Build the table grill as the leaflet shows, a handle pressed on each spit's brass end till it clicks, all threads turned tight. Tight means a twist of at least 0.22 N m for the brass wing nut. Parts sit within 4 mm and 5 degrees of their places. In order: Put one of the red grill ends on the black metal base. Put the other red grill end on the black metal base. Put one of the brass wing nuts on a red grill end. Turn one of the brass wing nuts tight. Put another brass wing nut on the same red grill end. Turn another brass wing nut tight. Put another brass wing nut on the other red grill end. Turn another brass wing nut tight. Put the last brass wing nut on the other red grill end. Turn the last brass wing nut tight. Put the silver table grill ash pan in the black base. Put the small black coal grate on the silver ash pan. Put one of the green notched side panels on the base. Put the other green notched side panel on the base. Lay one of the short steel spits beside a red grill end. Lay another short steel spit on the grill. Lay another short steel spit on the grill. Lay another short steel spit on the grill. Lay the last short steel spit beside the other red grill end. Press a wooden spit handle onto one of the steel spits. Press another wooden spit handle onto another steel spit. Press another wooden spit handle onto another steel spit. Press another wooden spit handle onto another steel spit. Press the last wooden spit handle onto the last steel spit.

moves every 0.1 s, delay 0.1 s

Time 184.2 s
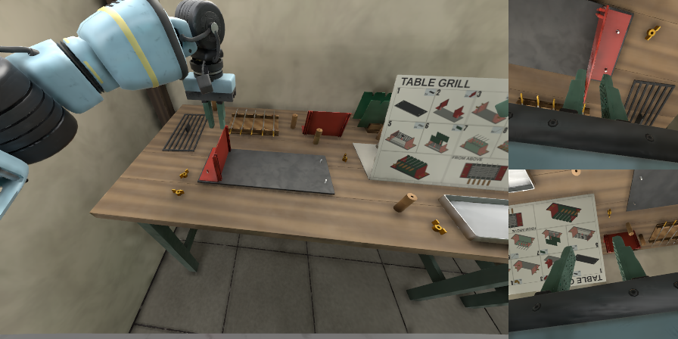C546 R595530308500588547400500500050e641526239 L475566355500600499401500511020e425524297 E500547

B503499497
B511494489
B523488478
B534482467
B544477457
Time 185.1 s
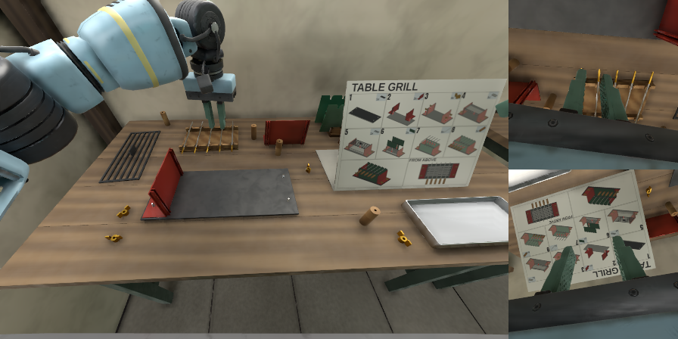C546 R595530308500588547400500500050e643526239 L475566355500600499401500511020e429524301 E500547

B548473452
B541478459
B531483469
B520489480
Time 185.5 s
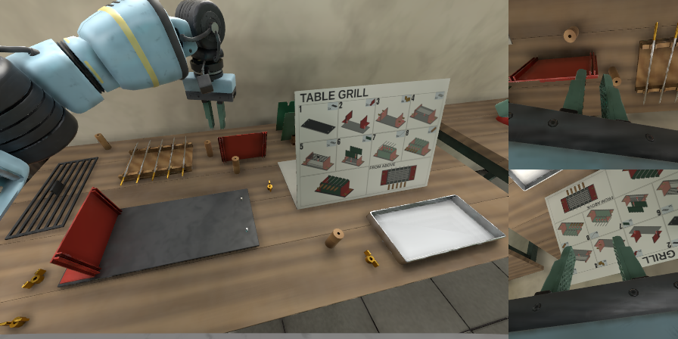C546 R595530308500588547400500500050e641526238 L475566354500600499401500511020e427524298 E500547

B509496491
hold
hold
hold
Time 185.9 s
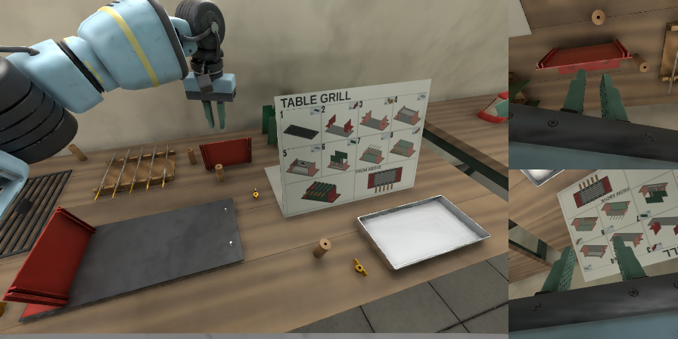C546 R595530308500588547400500500050e641526239 L475566355500600499401500511020e425524297 E500547

hold
hold
hold
hold
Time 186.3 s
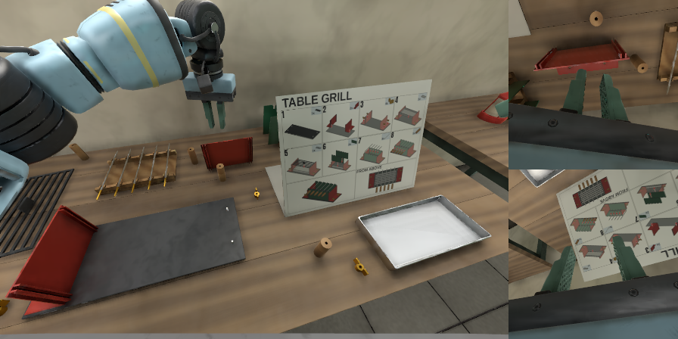C546 R595530308500588547400500500050e640526239 L475566355500600499401500511020e425524297 E500547

L501501501500490500520
L502501501500478500500
L502502502500468500500
L502502502501461500500
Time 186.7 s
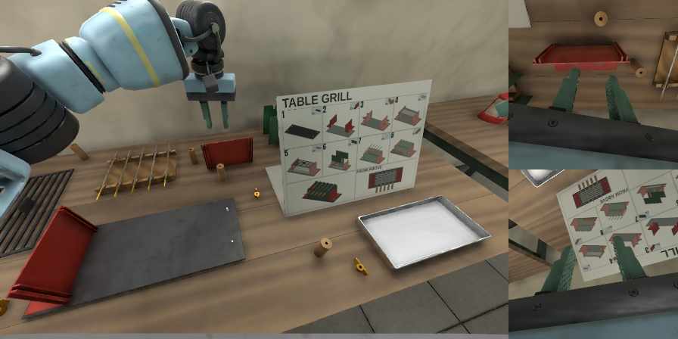C546 R595530308500588547400500500050e641526239 L475566355500600499401500489040e426524297 E500547

L503503502501458500500
L503503503501456500500
L503503503500456500500
L503502502500456500500
